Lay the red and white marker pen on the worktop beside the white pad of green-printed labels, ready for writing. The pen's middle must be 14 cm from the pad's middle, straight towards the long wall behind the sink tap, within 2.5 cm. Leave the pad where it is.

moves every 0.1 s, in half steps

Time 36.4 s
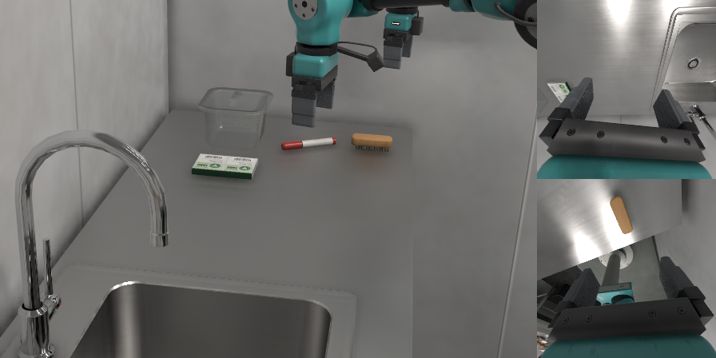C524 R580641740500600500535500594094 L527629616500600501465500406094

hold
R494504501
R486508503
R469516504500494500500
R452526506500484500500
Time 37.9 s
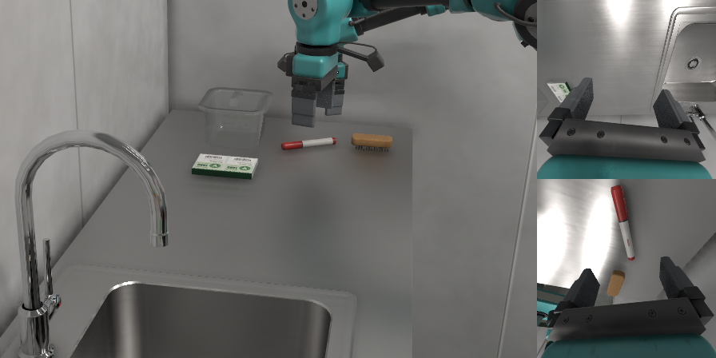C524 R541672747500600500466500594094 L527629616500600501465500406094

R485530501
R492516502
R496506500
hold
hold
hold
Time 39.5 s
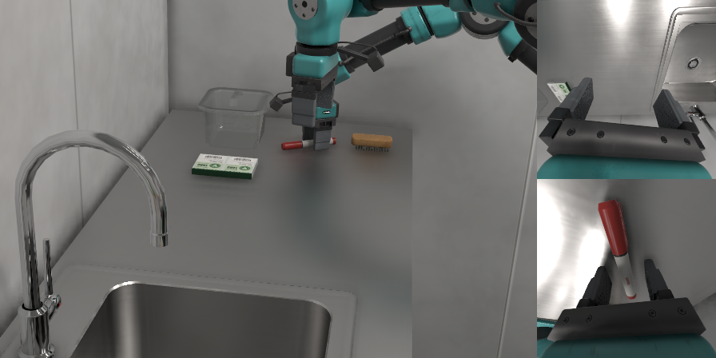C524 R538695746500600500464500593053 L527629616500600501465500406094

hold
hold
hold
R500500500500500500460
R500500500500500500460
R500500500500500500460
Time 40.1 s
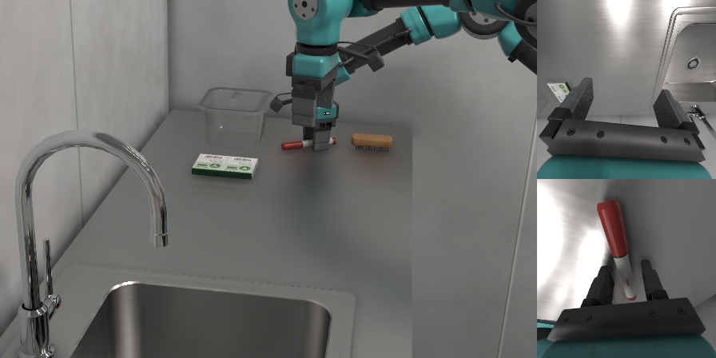C524 R538695746500600500464500593045 L527629616500600501465500406094

R499500498500500500460
hold
R500500500
hold
hold
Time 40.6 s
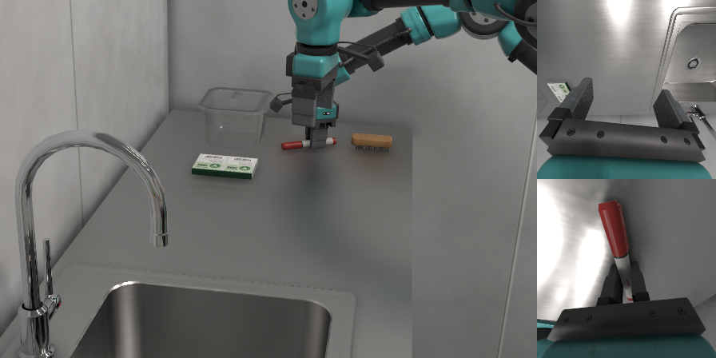C524 R538695746500600500464500593016 L527629616500600501465500406094

R500494500
R500484500
R499468498
R497450495
R495440489
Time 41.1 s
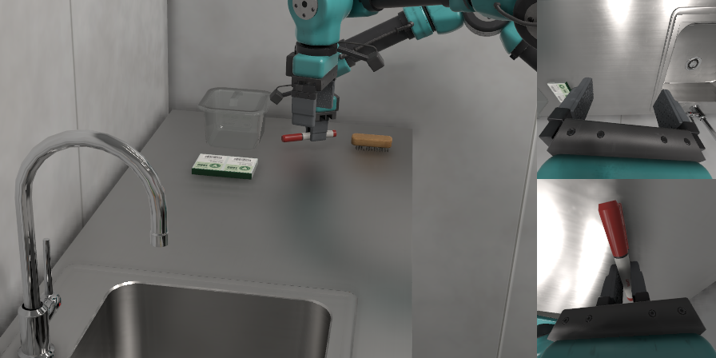C524 R537691746500600500464500593016 L527629616500600501465500406094

R491442482
R491454482
R493470486
R496486493
hold
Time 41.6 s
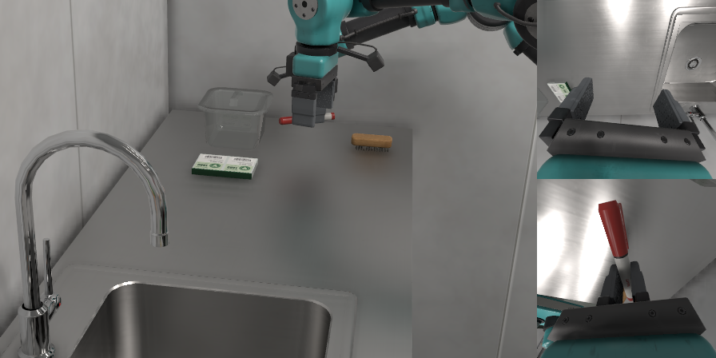C524 R535678742500600500464500593016 L527629616500600501465500406094

hold
hold
R494500487
R485500474500502500500
R476502452500508500500
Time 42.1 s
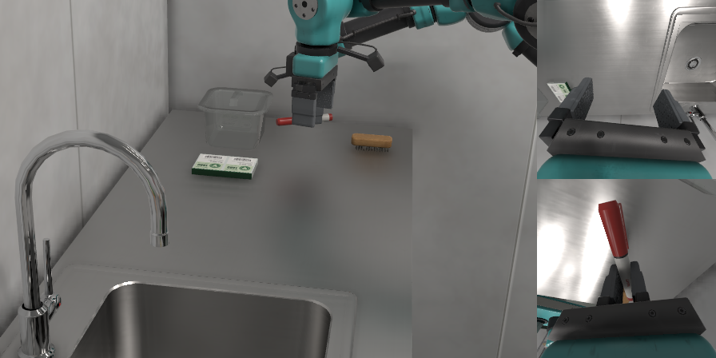C524 R534678739500600500464500593016 L527629616500600501465500406094

R467504434500514500500
R460502419500522500500
R458502416500528500500
R456502412498532501500
R455502413498532501500
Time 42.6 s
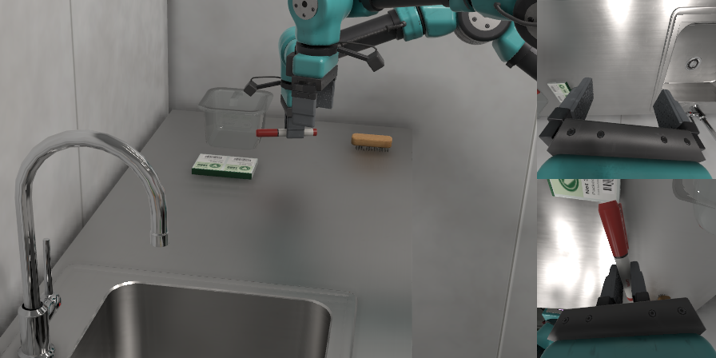C524 R522679716500600500489500599016 L527629616500600501465500406094

R454502411500532500500
R456504412500532500500
R456502412500532500500
R456504412500532500500
R456508412500530500500
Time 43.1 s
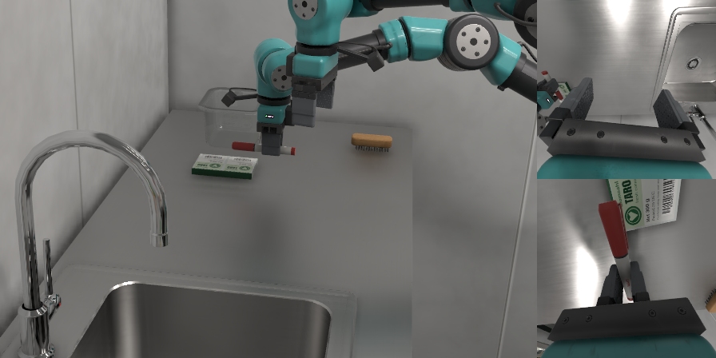C524 R509680691500600500520500598016 L527629616500600501465500406094

R457514414498526501500
R462528423498518501500
R467542434500510500500
R478552455
R487554478
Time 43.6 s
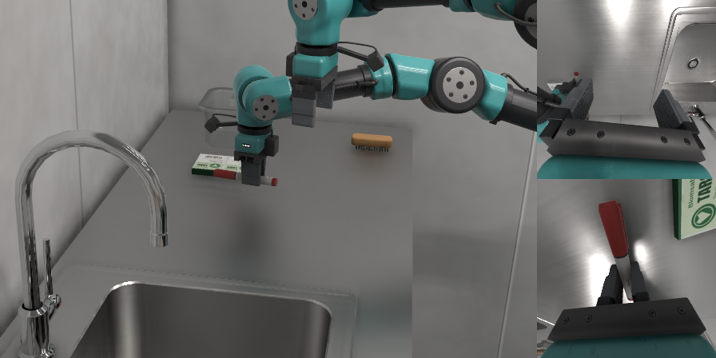C524 R501690674501600500531500595016 L527629616500600501465500406094

R495542494
R499530498
R500516500
R500508500
hold
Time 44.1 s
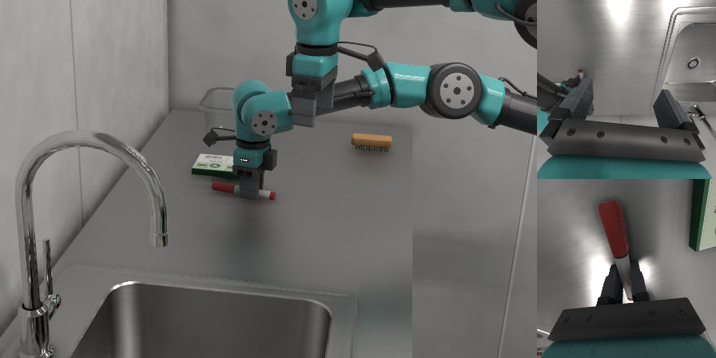C524 R501696674500600500531500595016 L527629616500600501465500406094

hold
hold
R500500500500500500537
hold
hold
hold
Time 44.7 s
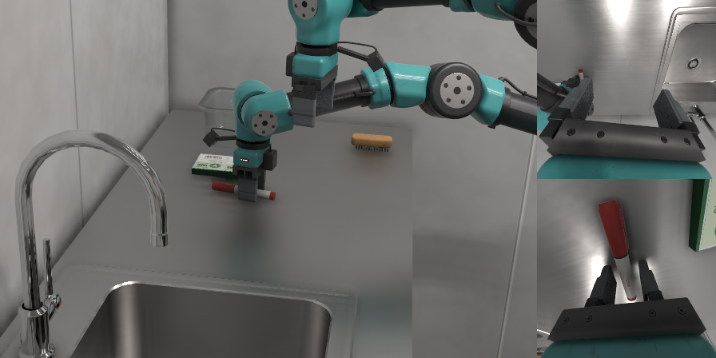C524 R501696674500600500531500595041 L527629616500600501465500406094

hold
hold
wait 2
R500492500 L498502505
R503478501 L496508513500502500500
R510456502 L489516528502514504500
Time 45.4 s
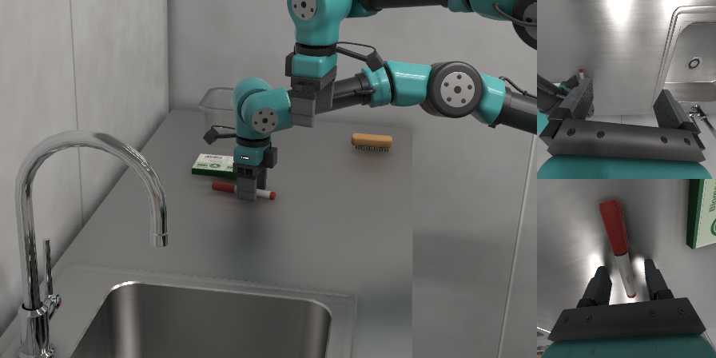C524 R501694674500600500531500595053 L526630617500600501465500406094

R516432505 L484522544503530510500
R528418515 L483526551501544515500
R541420529 L482526549500558518500
R553432543 L482524545499566521500
R563448556 L481522543498570523500
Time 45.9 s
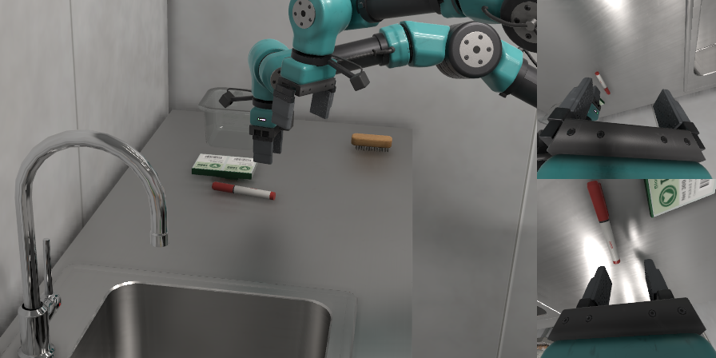C524 R510674680500600500531500595053 L521637630487599504428493431094

R567462563 L482522540496568524500
R569470566 L483522542493568526500
R569476566 L485524541488566526500
R570476568 L485524541487566527500
R570476568 L484524539485564528500
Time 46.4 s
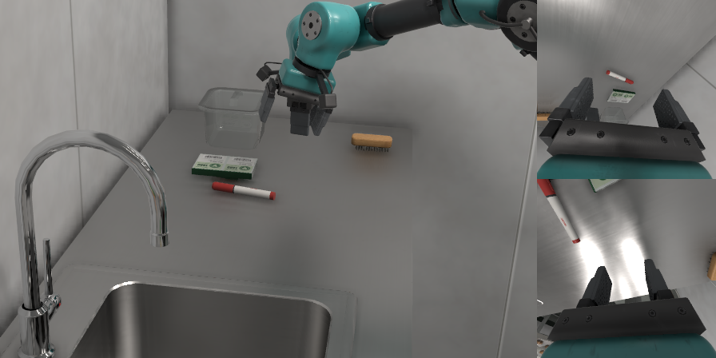C524 R527666696500600500531500595053 L517642640470595510406471483094

R569476566 L484524539483562529500
R569476566 L485526537480562528500
R569476566 L485526537478562529500
R570474568 L485526537475560530500
R569476566 L486526538473558531500
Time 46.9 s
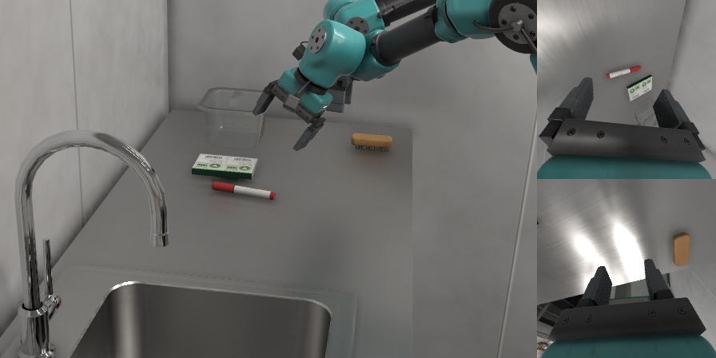C524 R548659716500600500531500595053 L512650651451586516429450550094

R567478563 L485528537471558532500
R556480555 L486530534469556531500
R543484541 L486530534467554532500
R526492525 L486530534466552535500
R510496511 L487532531464550536500
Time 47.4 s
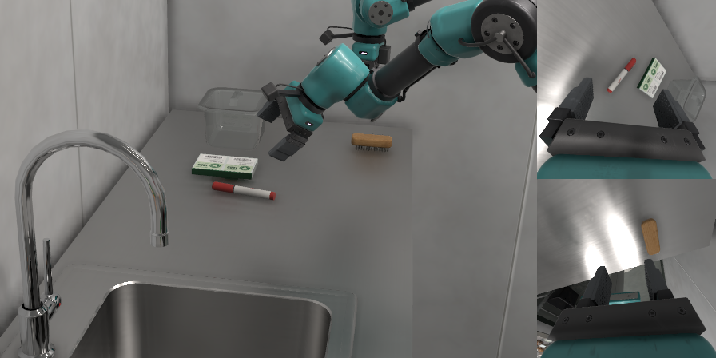C524 R562654729500600500531500595053 L508658661436574521483459590094

L487532531461548535500
R500500500 L487538531461544535500
L487542531462540532500
L487542529470532526500
L489540523482520518500
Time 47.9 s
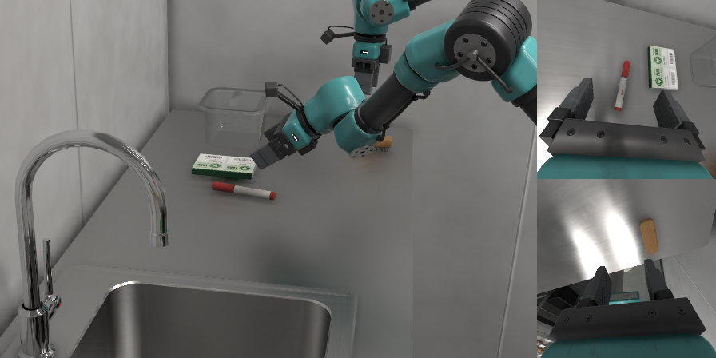C524 R562654729500600500531500595053 L505668670424561525527495596094

L495532516491510509500
L496518509
L497506504
hold
hold
hold
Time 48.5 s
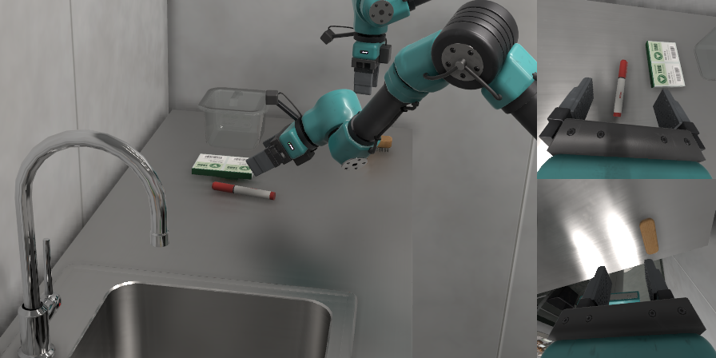C524 R562654729500600500531500595053 L504673672423559526532500595094

L499516498500500500460
L496532497500500500460
L496550496500500500464
L497558495
L498556496
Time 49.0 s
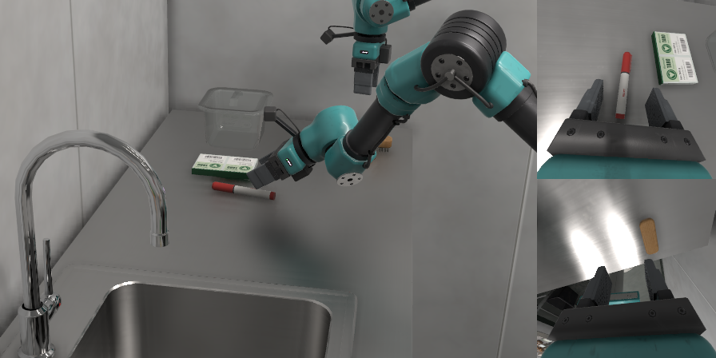C524 R562654729500600500531500595053 L503683671423559526532500595062

L499544498
L500528500
L500512500
L500504500
hold
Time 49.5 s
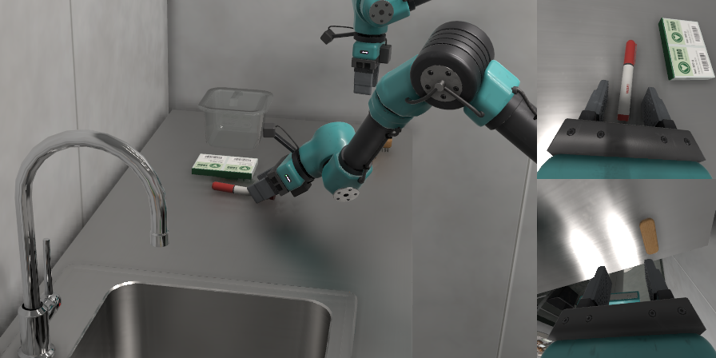C524 R562654729500600500531500595053 L503690671423559526532500595053

hold
L500500500500498500460
L500500500500498500460
L501500502500500500460
L500500500500500500460
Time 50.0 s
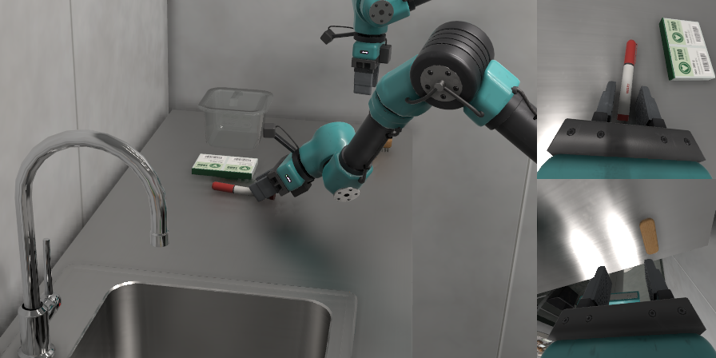C524 R562654729500600500531500595053 L503690671423559525531500595029

L500500500500500500467
hold
hold
hold
L500498500
L500484500
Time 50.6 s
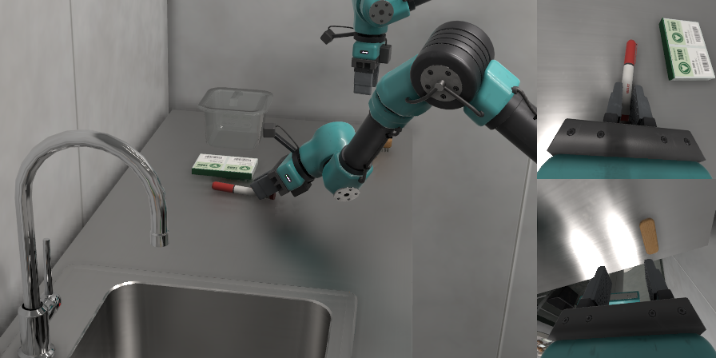C524 R562654729500600500531500595053 L503689671423559525531500595016

L496466502
L490446507
L482432513
L482446513
L486470512
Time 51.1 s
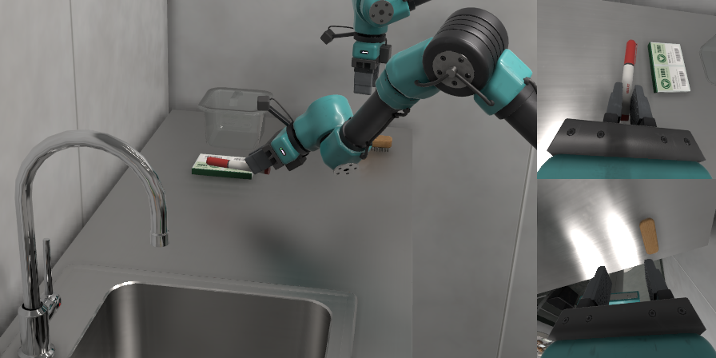C524 R562654729500600500531500595053 L499676674423559525531500595016

L492486506
hold
hold
L500500500
L498500501
L492500506
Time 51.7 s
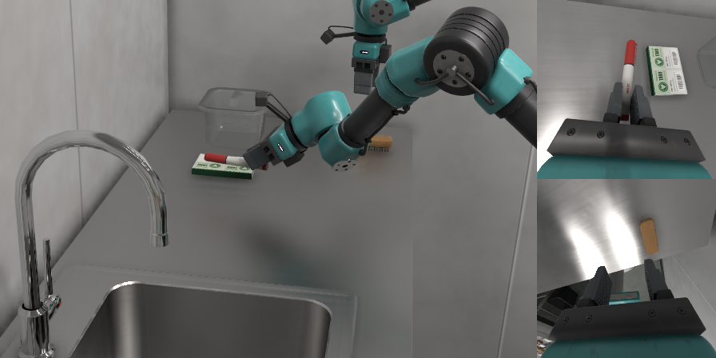C524 R562654729500600500531500595053 L499675674423559525531500595016

L480502514500502500500
L463502529500506500500
L444504541500510500500
L434504551500514500500
L431504554501518502500
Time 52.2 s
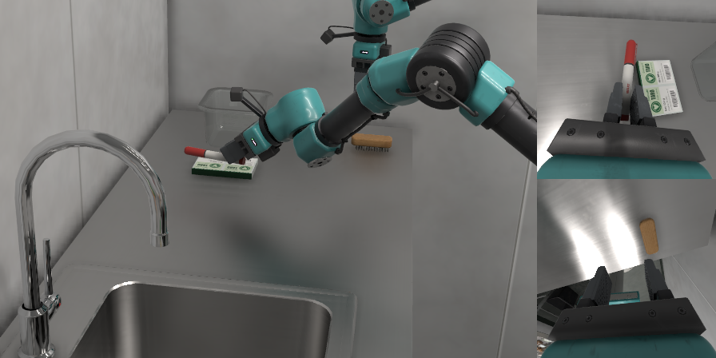C524 R562654729500600500531500595053 L485675685426559532539500592016

L429502555501518502500
L428502554500518500500
L443502546500514500500
L457504535501510502500
L462504528501508502500
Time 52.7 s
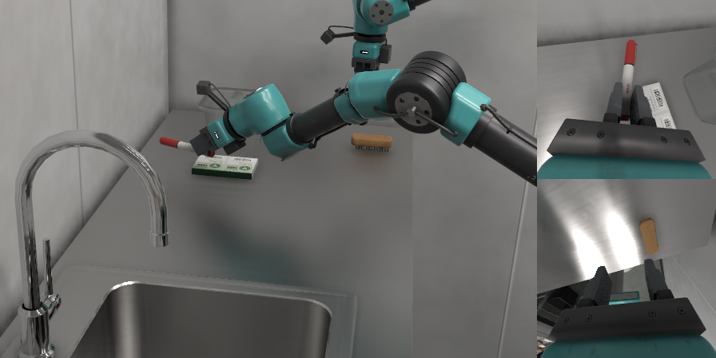C524 R562654729500600500531500595053 L469676696431559542551500586016

L461506526500506500500
L464508527498504501500
L464514527
L463518525
L470520524500500500500
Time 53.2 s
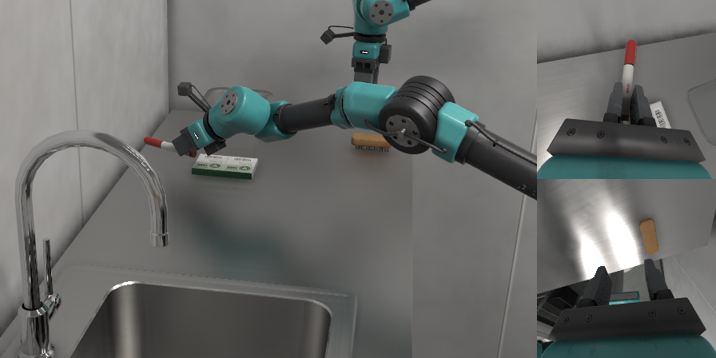C524 R562654729500600500531500595053 L460680703432559544554500584016

L476520519
L484516512
L493508508
hold
hold
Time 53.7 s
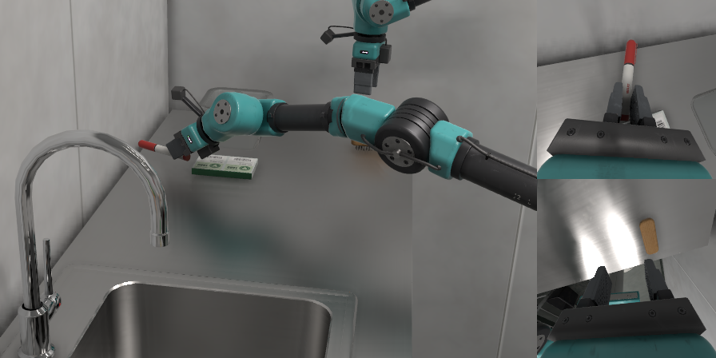C524 R562654729500600500531500595053 L457683706432559544554500584016

hold
L499510503
L498522505
L496530506
L497528504
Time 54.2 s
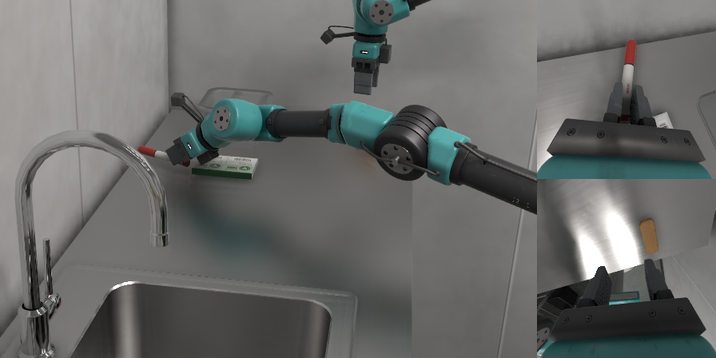C524 R562654729500600500531500595053 L456688707432559544554500584016

L498522501
L500510500
L500504500
L500502500
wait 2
L500502500500500500514
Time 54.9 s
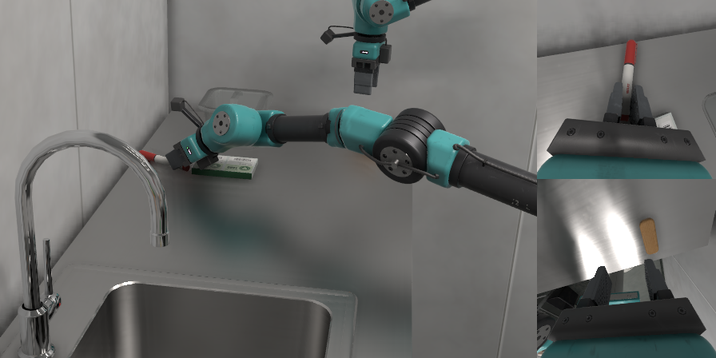C524 R562654729500600500531500595053 L456689707432559544554500584016

hold
hold
hold
L502494499
L504482498
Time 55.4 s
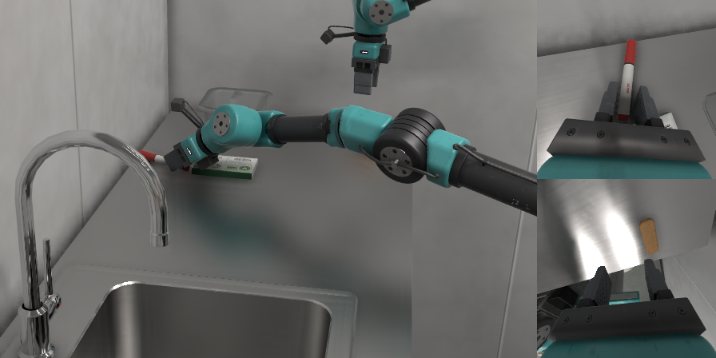C524 R562654729500600500531500595053 L456690707432559544554500584030

L508460494
L514434488499502498500
L523422475496504496500
L538426459493504490500
L549436442492504488500
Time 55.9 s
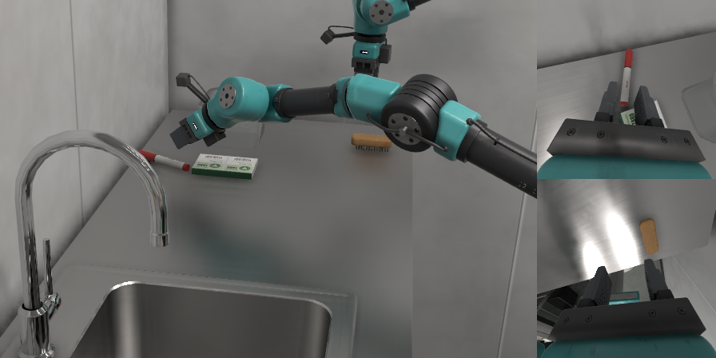C524 R562654729500600500531500595053 L461675703434561544555500583030

L556446432492506488500
L556458428492506488500
L553462431493506490500
L541472448495504494500
L525484470
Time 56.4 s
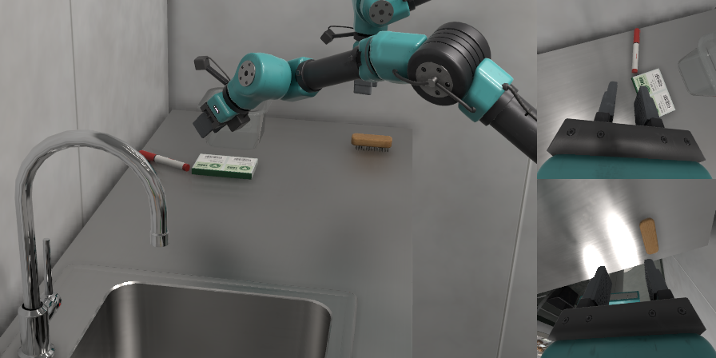C524 R562654729500600500531500595053 L476661684442570542559501580030

L512496487
hold
L499500498
hold
L500500500
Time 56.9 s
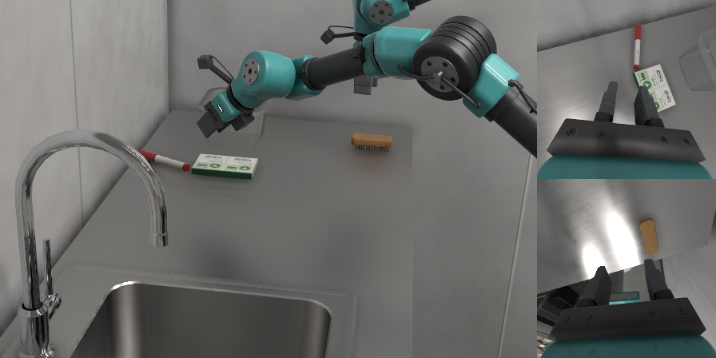C524 R562654729500600500531500595053 L477660682443570542559501580030

hold
hold
hold
hold
hold
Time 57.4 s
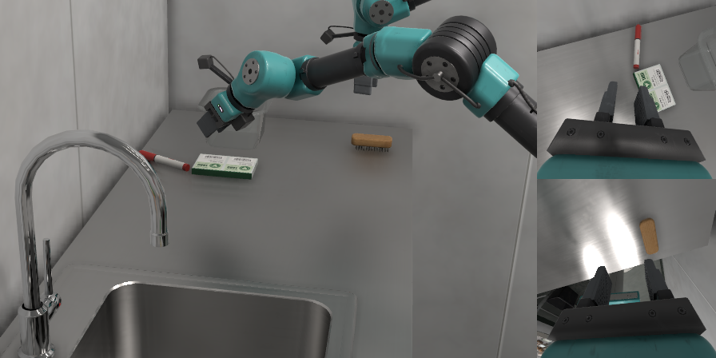C524 R562654729500600500531500595053 L477660682443570542559501580030

hold
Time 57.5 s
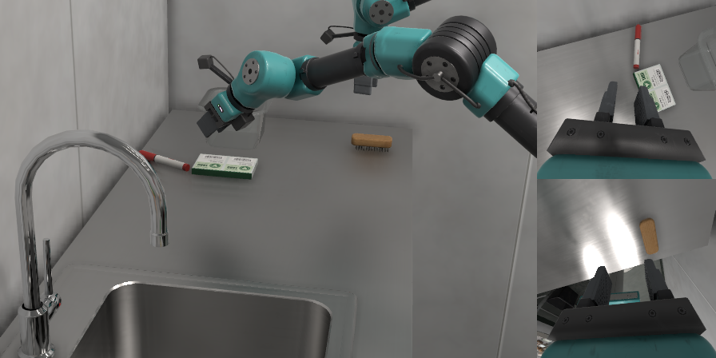C524 R562654729500600500531500595053 L477660682443570542559501580030

hold
hold
hold
hold
hold
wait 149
done
